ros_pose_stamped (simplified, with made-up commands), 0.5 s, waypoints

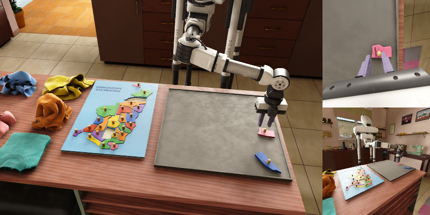R 581 426 842, 0 0 -100, -34 94 0, 28. Base. Camera 1534 376 1631, -70 -32 -64, -41 91 1
pose: {position: {x: 0.5811, y: 0.4261, z: 0.8419}, orientation: {x: 0.171, y: -0.985, z: 0.000, w: 0.001}}
gripper: {position: 0.0283}
base: {forward: 0.0000, left: 0.0000, turn_left: 0.000}

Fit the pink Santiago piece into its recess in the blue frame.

pose: {position: {x: 0.5829, y: 0.4355, z: 0.8376}, orientation: {x: 0.178, y: -0.984, z: 0.000, w: 0.000}}
base: {forward: 0.0001, left: -0.0002, turn_left: 0.000}
